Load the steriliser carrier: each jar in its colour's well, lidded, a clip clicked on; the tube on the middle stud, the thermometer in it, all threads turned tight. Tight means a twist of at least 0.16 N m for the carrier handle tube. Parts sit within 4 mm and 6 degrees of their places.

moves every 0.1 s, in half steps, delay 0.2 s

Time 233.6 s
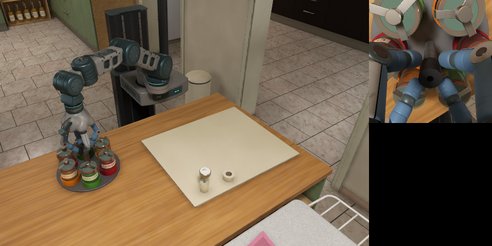C536 R405683466500600500434500575037t500472656i528500656m500528656r473500656e441618529

R500500500500384500500
R503498500500384500500
R500500500501384501500
R499500501501386501500
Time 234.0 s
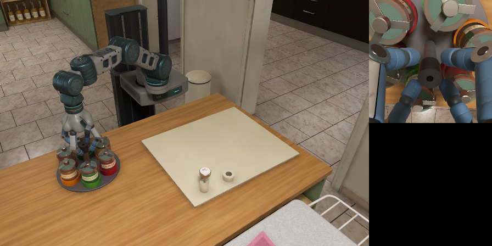C536 R405683466500600500400500501043t500469657i531500657m500531657r469500657e440617530

R500500500500386500500
R500498500500384500500
R500500500500384500500e499500501
R501500499501384501500
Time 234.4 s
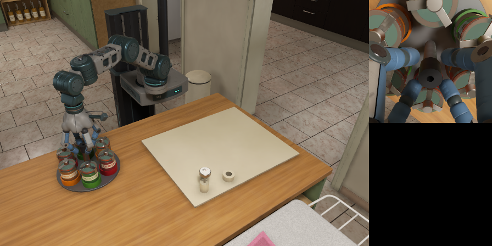C536 R406683466500600500432500427043t500468658i531500657m500531657r469500657e439615530

R500500500501384501500
R500500500500384500500
R499500501500386500500
R501500501500384500500
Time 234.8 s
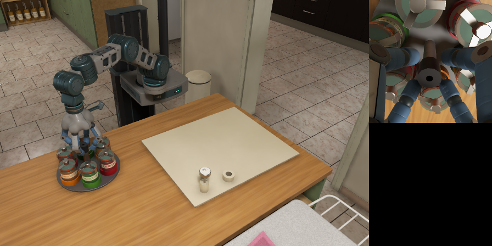C536 R406683466500600500509500400043t500468658i531500657m500531657r469500657e439615530

R503500500501384501500
R500498500500384500500
R500498500500384500500
R499500501500386500500
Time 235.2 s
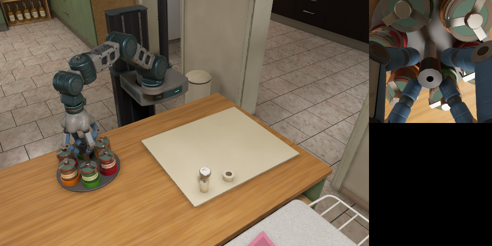C536 R406684466500600500573500432043t500468658i531500657m500531657r469500657e438613530

R500500500500386500500t500505500i496500500m500496500r504500500e500498500
R500500500500384500500
R501500499499392501500t500502500i499500500m500499500r501500500
R500500500499430501500t500505497i492500497m500492497r508500497
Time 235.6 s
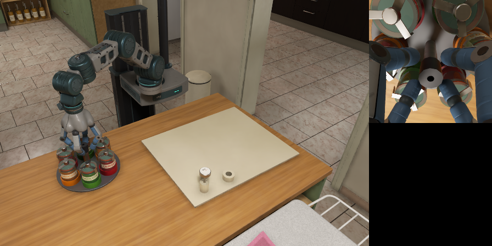C536 R405683466500600500598500518042t500469658i531500657m500530657r469500657e436611530

Rt500501500i499500500m500499500r501500500
R501500501500496500500t500506498i492500497m500491497r508500497
R500500500t500502501i499500501m500499501r501500501
Rt500503501i499500502m500498502r502500502
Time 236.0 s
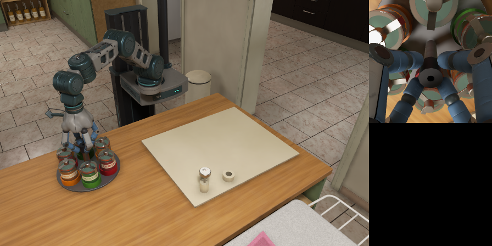C536 R406683466500600500576500565031t500475656i525500656m500525656r475500656e436610531

Rt500498501i502500501m500502501r498500501
Rt500506497i490500496m500489495r509500496
Rt500513493i479500489m500479488r520500489
Rt500520490i472500484m500471483r528500484
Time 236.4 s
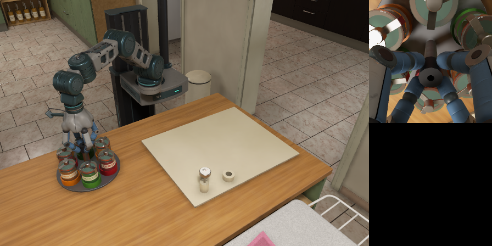C536 R406683466500600500576500565028t500476657i524500657m500523657r477500657e436610531

R500498500500508500500t500518491i473500485m500473485r526500486
R500498500500544500500t500515493i477500488m500476488r522500489
R500498500500584500500t500512495i482500491m500481491r517500492
R500498500500606500500i481500490m500480489r519500490
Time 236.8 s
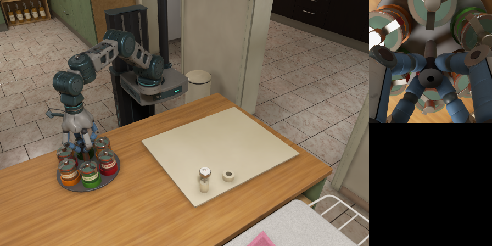C536 R406684466500600500580500560023t500479656i521500656m500521656r480500656e436610531

R500498500500610500500t500515493i478500488m500477487r522500488
R500498500500610500500t500517491i475500486m500474485r524500486
R500498500500610500500i474500485m500473484r526500485
R500498500500612500500
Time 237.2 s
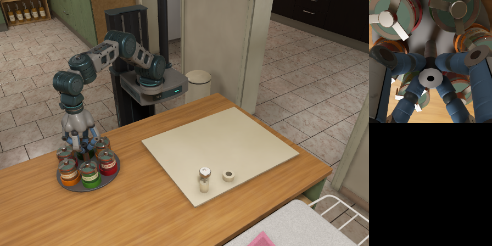C536 R405684466500600500600500500023t500479656i522500656m500521656r479500656e437611531

R500498500500612500500t500517491r525500485e507514496
R500498500500610500500
R500498500500610500500
R500498500500610500500
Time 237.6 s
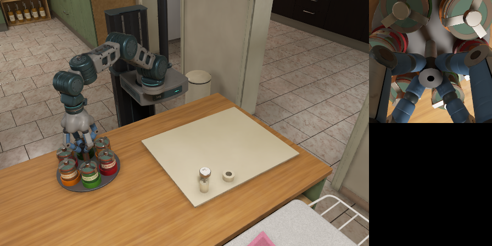C536 R405684466500600500563500422023t500479656i521500656m500521656r480500656e438613530

R500498500500612500500
R500498500499612499500
R500498500499610499500
R500498500500610500500t500515492i476500487m500476486r523500487
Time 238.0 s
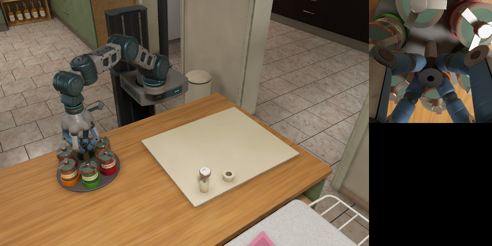C536 R405684466500600500488500401023t500479656i521500656m500521656r480500656e439615530

R501498499500612500500t500517491i474500485m500473484r525500485
R503498500500614500500
R501498499500614500500t500515493i477500487m500477487r522500488
R500500500500614500500t500517492i475500486m500475486r525500486
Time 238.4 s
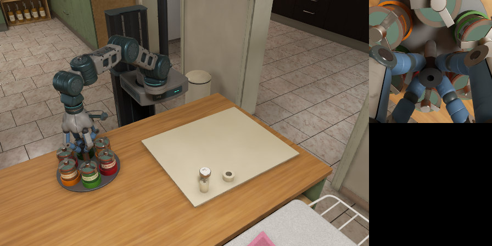C536 R405683466500600500421500438023t500479656i521500656m500521656r479500656e439616529

R501500501500614500500t500518491i474500485m500474485r527500485
R500500500499614499500t500516493i477500488m500476487r524500487
R500500500499614499500t500517491i474500485m500473484r527500484e501516501
R501500501500614500500i475500486
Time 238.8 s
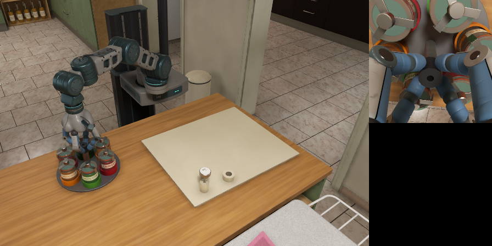C536 R405683466500600500400500503023t500479656i521500656m500521656r479500656e440617529

R500500500500614500500
R501500501500614500500r528500483
R501500501500614500500t500516492m500471483
R500500500500614500500
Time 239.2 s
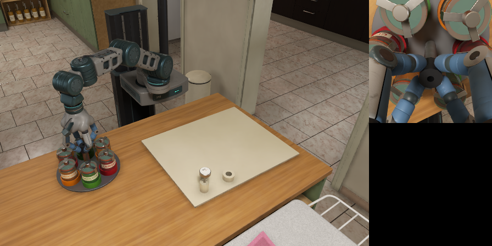C536 R405683466500600500440500580023t500480656i520500656m500522657r479500656e440619529

R500500503500608500500
R500500500500570500500
R500500500500530500500i474501484m500472483r526501485
hold
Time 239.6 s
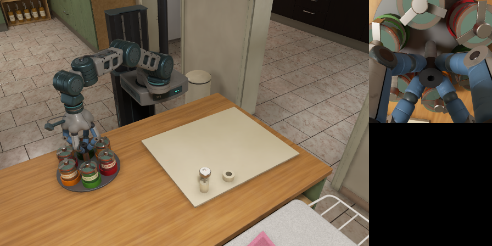C536 R406683466500600500503500600023t500479656i521500656m500522657r479500656e441620529

hold
Rt500512495i479501489m500476488r520501490
Rt500504499i493500497m500492497r507500497
Rt500499500i501500500m500501500r499500500
Rt500497500i503500500m500503500r497500500
Rt500496500i505500500m500505500r495500500
Rt500491500i509500500m500509500r491500500
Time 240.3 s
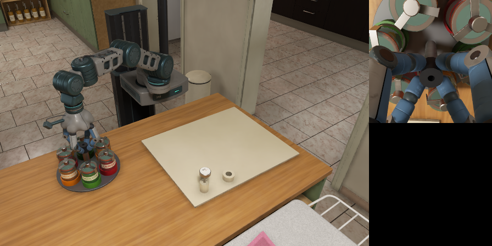C536 R405683466500600500516500599025t500479656i522500657m500523657r478500656e441620529

Rt500491501m500507500r492500501
Rt500494501
hold
hold
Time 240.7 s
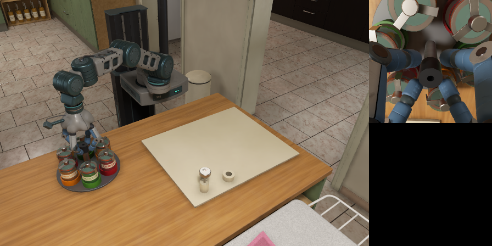C536 R405683466500600500516500599039t500472656i529500657m500530658r471500656e441620529

hold
hold
R500502500
hold
R500502500
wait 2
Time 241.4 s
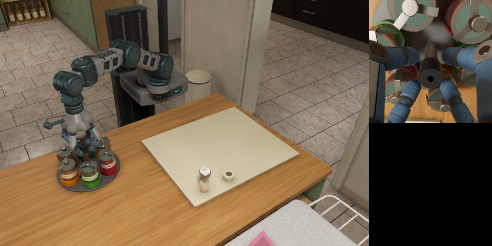C536 R405684466500600500516500599046t500468657i533500657m500532658r468500657e441620529

R500494500499490501500
R501484501496480504500t500494500i505500500m500506500r494500500e511494506
R501472501494474503500e509494513
R503464500496474504500e512488510
R511460500496472504500
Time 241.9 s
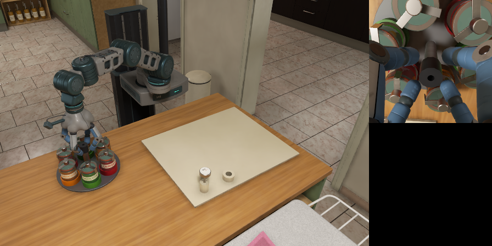C536 R405682466499600499509501600048t500466657i534500657m500534658r467500657e442619529

R525460501496470504500
R541464500494468505500
R555474498494464505500
R562486499497464506500
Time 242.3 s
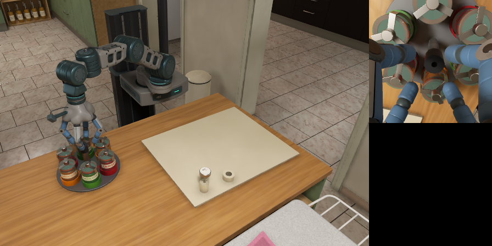C536 R408675466497600495489505599057t500462657i538500657m500538658r462500657e445616532

R565492499497464506500
R564496498496462507500
R565498497496462507500
R565498497497464506500
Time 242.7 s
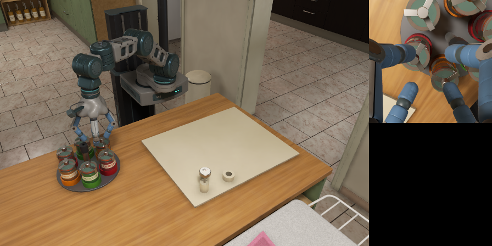C536 R418671466495599491467507594057t500462657i538500657m500538658r462500657e454611537

R565500497496464504500
R565500497494462505500
R565500497496462507500
R565500494496464507500
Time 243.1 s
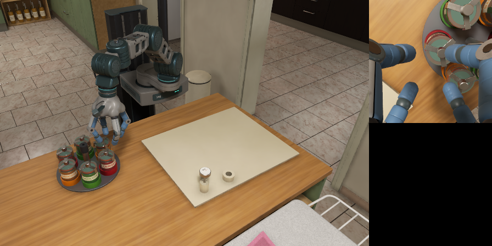C536 R433671465494599485440508579057t500462657i538500657m500538658r462500657e463608541

R563502491496464507500
R563500491496462507500
R564500490496462507500
R564500487496464507500
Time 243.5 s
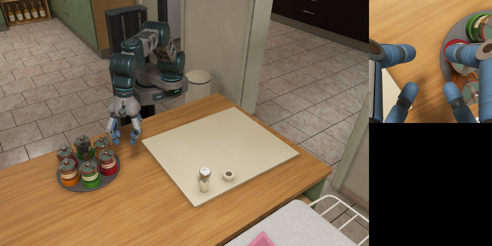C536 R447671463494598480420507560057t500462657i538500657m500538658r462500657e471606545

R564500487496464507500
R563500485494464508500
R563502485494464508500
R561502484494464508500e528510501
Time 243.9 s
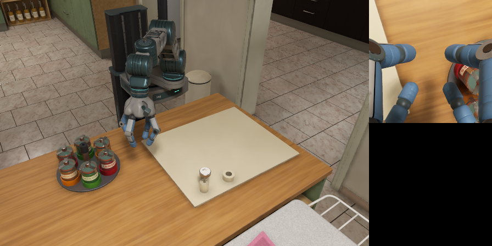C536 R460671461495597475407504536057t500462657i538500657m500538658r462500657e477606547

R560500482496466507500
R562500481494466508500
R562500478494466508500
R560502480494466508500
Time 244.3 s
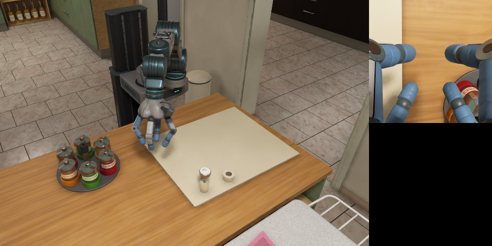C536 R471671458496596471401500514057t500462657i538500657m500538658r462500657e483607548

R559502478497466508500
R559500478497466508500
R559500475497466508500
R560502477500468508500
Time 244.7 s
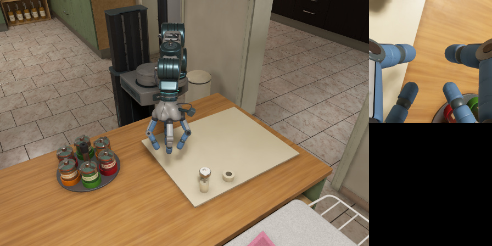C536 R484671453498594467401494490057t500462657i538500657m500538658r462500657e488609546

R560502477500468508500
R559504475500468508500
R557504477500468508500
R557506477500468508500
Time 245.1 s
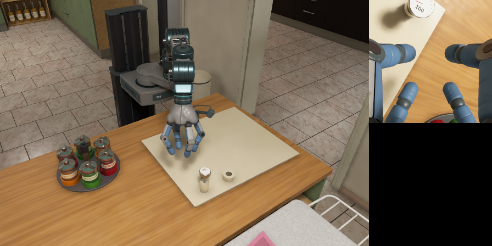C536 R498672448500594466408487463057t500462657i538500657m500538658r462500657e492612541

R553510478498468507500
R546514482498470507500
R536514486498472507500
R524514488498472510500
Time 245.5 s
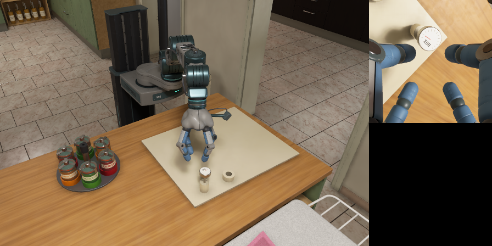C536 R509673443502594466418482445057t500462657i538500657m500538658r462500657e495617535

R514514492500476508500
R506510497498484504500
hold
hold
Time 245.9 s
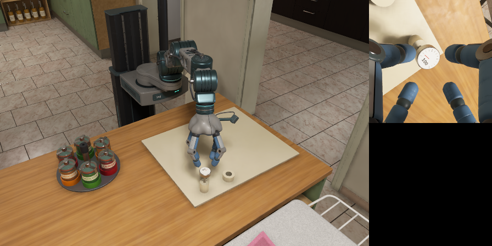C536 R516676440503594466434476429057t500462657i538500657m500538658r462500657e497621532

hold
hold
R500506492
R502514485
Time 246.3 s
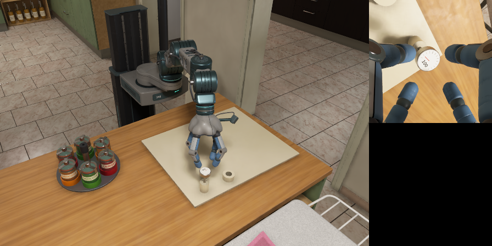C536 R516676440503594466436476427057t500462657i538500657m500538658r462500657e497621532

R502524485
R500532492
R500532497500500500500
R500532500t500506500i495500500m500494500r505500500
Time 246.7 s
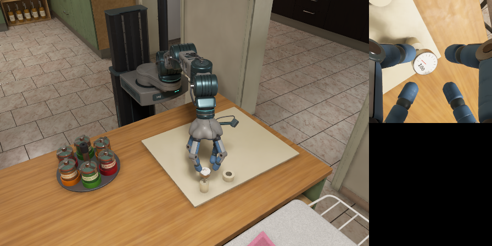C536 R516679438503594466436476427057t500462657i538500657m500538658r462500657e497623530

R500524500t500512500i489500500m500488500r511500500
R501514501t500512500i489500500m500488500r511500500
Rt500502499i498500499m500497499r502500499
R497502500t500504498i493500498m500492497r507500498
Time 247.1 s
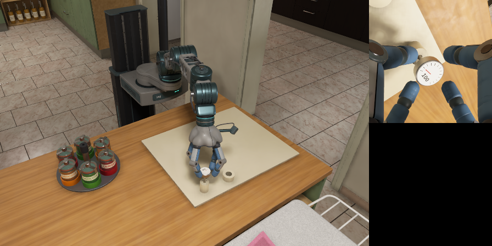C536 R516686438503594466436476427047t500468658i533500657m500533658r466500657e497625530

Rt500508496i488500495m500487494r512500495
R500500500t500510497i485500495m500485494r515500495
Rt500509497i487500495
R500492500r513500495
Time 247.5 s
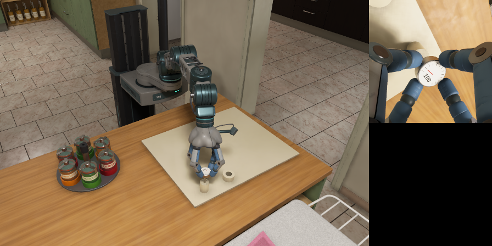C536 R516686438503594466436476427036t500473657i528500656m500528657r472500657e497625530

R500480500
R497456500
R493430501
R470422506e486484502
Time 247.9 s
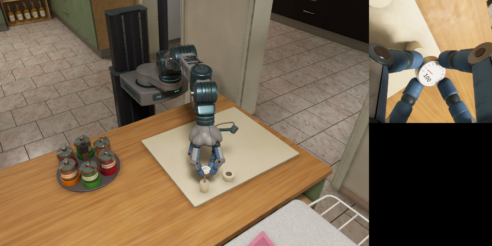C536 R516684438503594466436476427034t500474657i527500656m500527657r473500657e497624530

R430436516
R403456525
R390466529
R387474529
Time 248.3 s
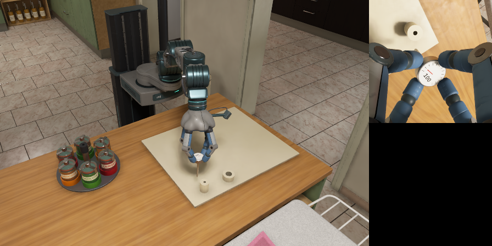C536 R509671439503594466436476427034t500474657i527500656m500527657r473500657e494620531

R386478527500502500500
R386480527
R387480529501502501500
R387482529503504500500
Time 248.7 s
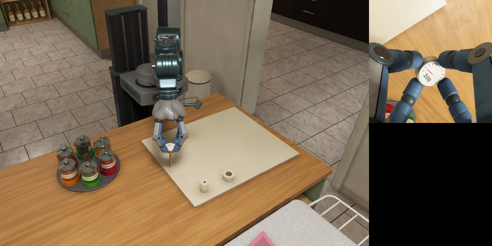C536 R483665446503594465435475428034t500474657i527500656m500527657r473500657e483610539

R386482527
R386482527501504499500
R386482527500504500500
R387482529500506500500
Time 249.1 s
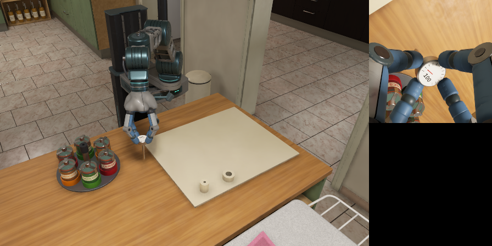C536 R460661451502594466434476429034t500474657i527500656m500527657r473500657e472605544

R386482527500506500500
R386482527501506499500
R386484527501504499500
R389486527500504500500
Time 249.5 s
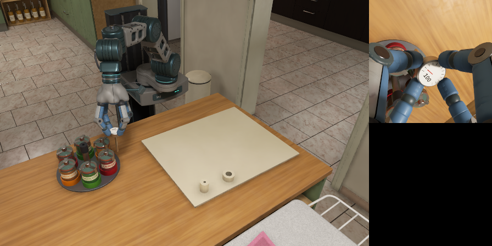C536 R439657456501594465432475431034t500474657i527500656m500527657r473500657e460602546

R391488527500504500500
R407494524500506500500e442508497
R429502517500508500500
R459506511500506500500
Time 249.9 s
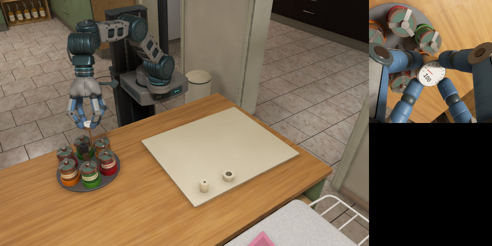C536 R413654463500594466429476434034t500474657i527500656m500527657r473500657e447601547

R483504505
hold
hold
hold
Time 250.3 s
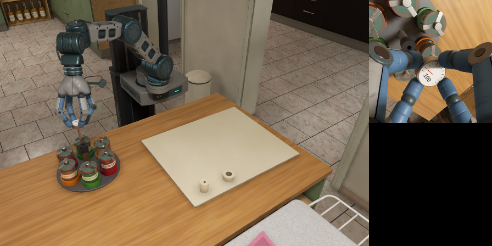C536 R406655465499594466427476436034t500474657i527500656m500527657r473500657e441602546

R501502510
R502506517
R502508514
R501508504
